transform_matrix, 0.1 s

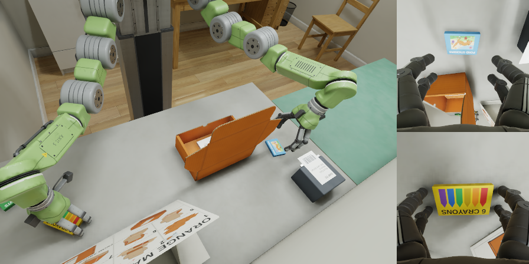R 589 -525 864, 0 -1 -100, 74 67 0, 113, tips 18 -65 146, 18 64 146, -18 65 146, -18 -65 147. L 678 238 935, -8 -33 -94, 97 -24 0, 93, tips 18 55 147, 18 -54 147, -18 -55 147, -18 54 147. Base. Camera 910 -346 1554, -49 38 -78, 49 86 11
right matrix: -0.671 0.741 0.002 0.589 0.741 0.671 -0.006 -0.525 -0.006 -0.003 -1.000 0.864; gripper: 0.113; thumb: 0.018 -0.065 0.146; index: 0.018 0.064 0.146; middle: -0.018 0.065 0.146; ring: -0.018 -0.065 0.147
left matrix: 0.226 0.970 -0.085 0.678 0.913 -0.241 -0.329 0.238 -0.340 -0.003 -0.941 0.935; gripper: 0.093; thumb: 0.018 0.055 0.147; index: 0.018 -0.054 0.147; middle: -0.018 -0.055 0.147; ring: -0.018 0.054 0.147
base: 0.000 0.000 0.000

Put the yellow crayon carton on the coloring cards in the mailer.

right matrix: -0.671 0.741 0.002 0.589 0.741 0.671 -0.007 -0.525 -0.007 -0.003 -1.000 0.864; gripper: 0.097; thumb: 0.018 -0.054 0.146; index: 0.018 0.054 0.146; middle: -0.018 0.056 0.146; ring: -0.018 -0.057 0.147
left matrix: 0.226 0.970 -0.085 0.678 0.913 -0.241 -0.329 0.239 -0.340 -0.004 -0.940 0.935; gripper: 0.094; index: 0.018 -0.055 0.147
